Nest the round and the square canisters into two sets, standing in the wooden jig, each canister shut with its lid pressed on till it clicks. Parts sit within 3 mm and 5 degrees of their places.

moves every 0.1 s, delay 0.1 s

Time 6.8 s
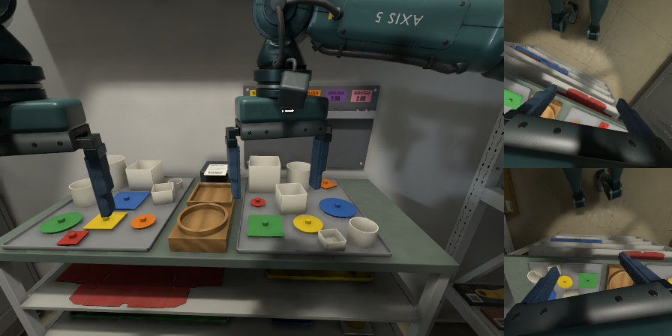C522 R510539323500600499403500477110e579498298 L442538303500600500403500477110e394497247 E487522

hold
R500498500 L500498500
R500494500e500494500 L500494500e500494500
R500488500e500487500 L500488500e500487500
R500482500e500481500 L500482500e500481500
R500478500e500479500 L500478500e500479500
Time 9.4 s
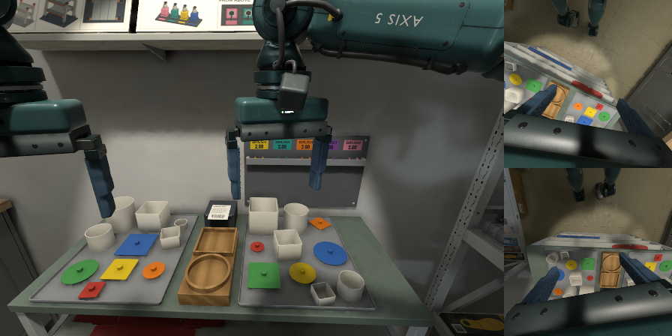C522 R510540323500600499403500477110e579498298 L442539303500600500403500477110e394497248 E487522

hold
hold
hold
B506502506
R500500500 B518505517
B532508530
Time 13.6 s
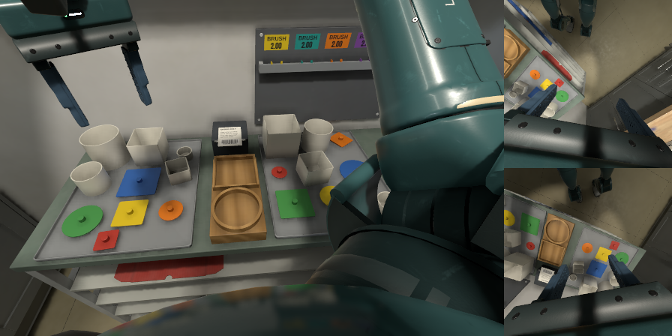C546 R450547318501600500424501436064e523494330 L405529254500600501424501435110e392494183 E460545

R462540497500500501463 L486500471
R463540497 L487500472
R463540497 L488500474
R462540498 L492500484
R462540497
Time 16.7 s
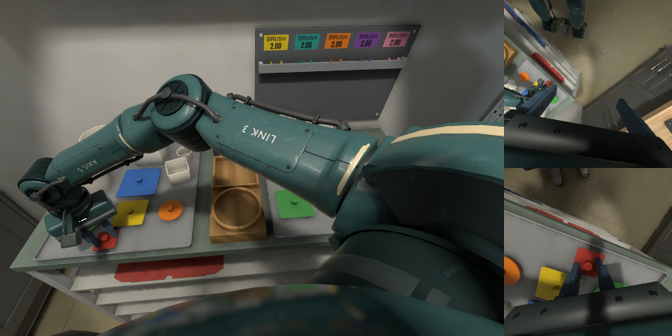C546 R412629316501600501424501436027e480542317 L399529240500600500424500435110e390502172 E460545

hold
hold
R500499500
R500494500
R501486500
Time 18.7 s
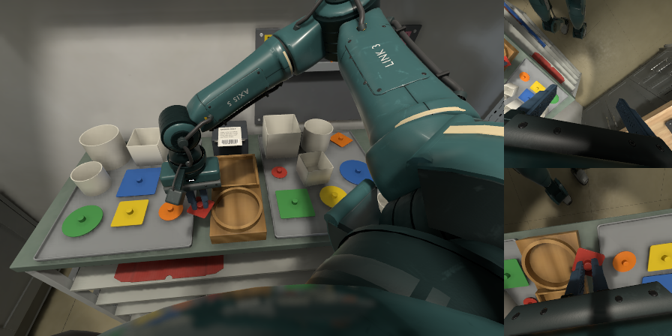C546 R477610328500600501401500489014e545523345 L399529240500600500424500435110e390502172 E460545

R554500507499516499500e563517493
R553501506500516499500e564521487
R553501505500516500500e564523479
R553500505500515500500
R553500505500515499500
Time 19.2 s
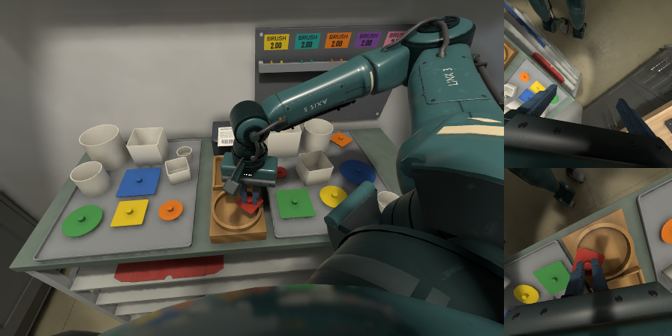C546 R506610331500600500402500519014e581534336 L399529240500600500424500435110e390502172 E460545

R553500504500515499500
R553501504500514499500
R554501504500514500500
R554500503500514500500
R554500503500513499500
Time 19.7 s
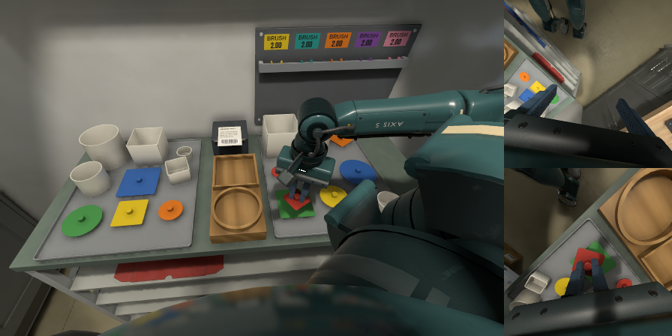C546 R535610333500600500411500545014e608546308 L399529240500600500424500435110e390502172 E460545

R554501502500511499500e523518441
R554501502500511499500e517515443
R552501503500510500500e511509450
R545504502499508500500e506505462
R533508502500505499500e504501474
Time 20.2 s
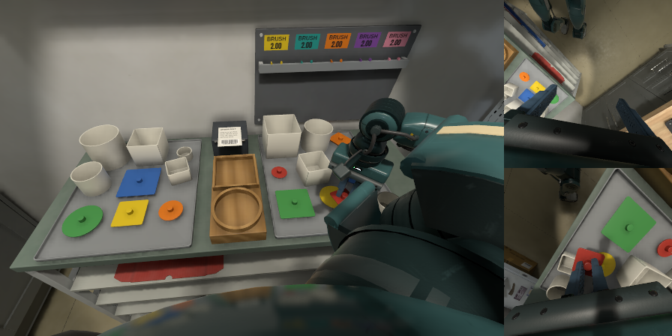C546 R563611334499600499422500562014e617553280 L399529240500600500424500435110e390502172 E460545

R520511502500503499500e501502487
R508512501500502500500e500502495
R502508500
hold
hold
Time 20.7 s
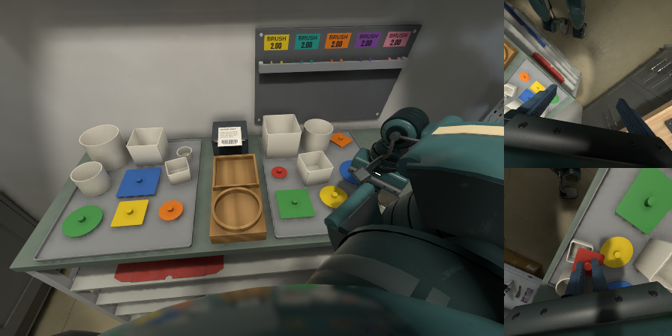C546 R571616334500600499425501566014e617554276 L399529240500600500424500435110e390502171 E460545

hold
R501502496
R502504492
R503507490501500499500
R503509491
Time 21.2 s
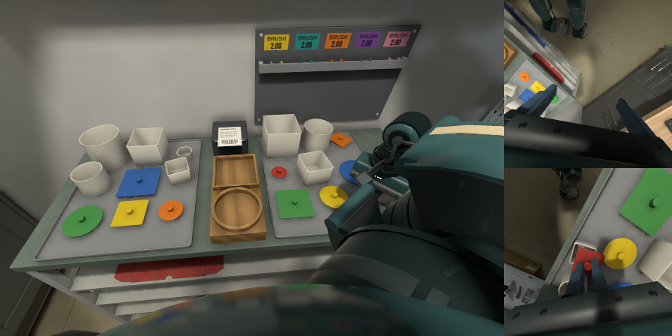C546 R572617331500600500425501566014e617553273 L399529240500600500424500435110e390502172 E460545

R502510494
R500510498
R500509500
R500508500e499504501
R500508500e499505500
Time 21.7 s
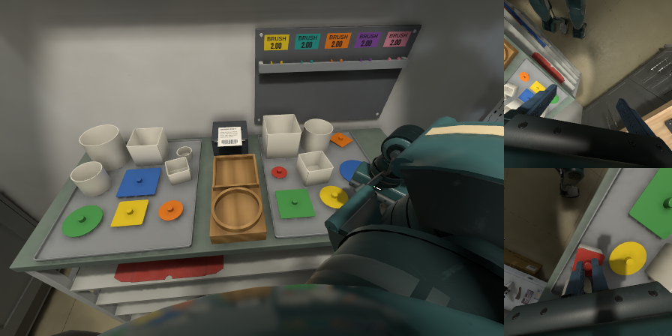C546 R572622329501600500425501566014e617553272 L399529240500600500424500435110e390502172 E460545

R500509500
R500510500
R500511500
hold
R500510500
R500505500
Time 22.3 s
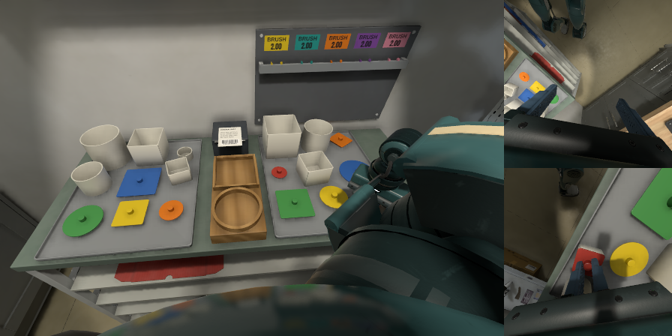C546 R572623330501600501425501566014e618554273 L399529241500600500424501435110e390502172 E460545

R500500500
R500491500
R500481500e500500496
R500474499e499500497
R500472500e501498496
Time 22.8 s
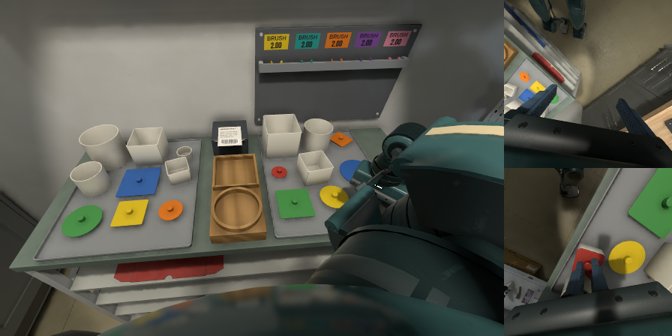C546 R572618330501600500425501566014e617553271 L399529240500600500424500435110e390502172 E460545

R501475500e500497499
R500481500e501498499
R500490500
hold
R500500500
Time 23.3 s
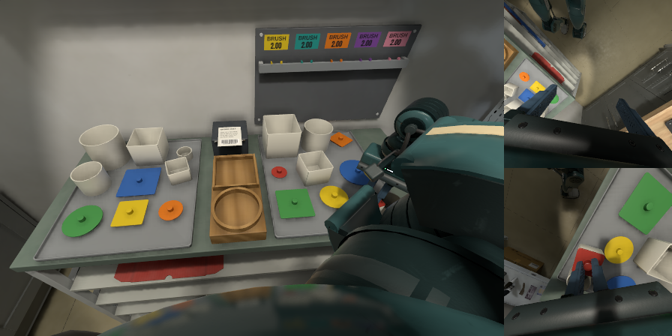C546 R572608330501600500425501566014e618552271 L399529240500600500424500435110e390502172 E460545

R500500500
R500499500
R498494501
R494490502
R483491505
R471495508e497500533
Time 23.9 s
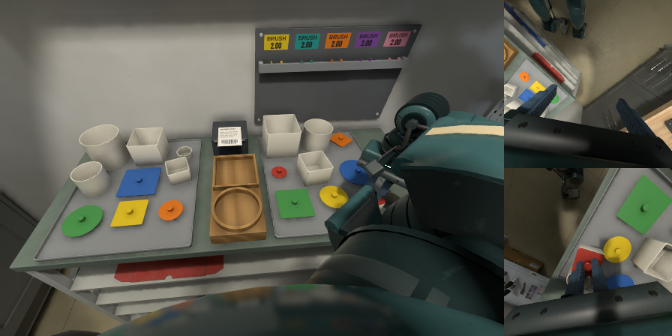C546 R570605330501600500425501566014e618551275 L399529240500600500424500435110e390502172 E460545

R459498512e493498548
R451499514500499500500e488493559
R447500515e483488563
R447500515500499501500
R447499515500499501500
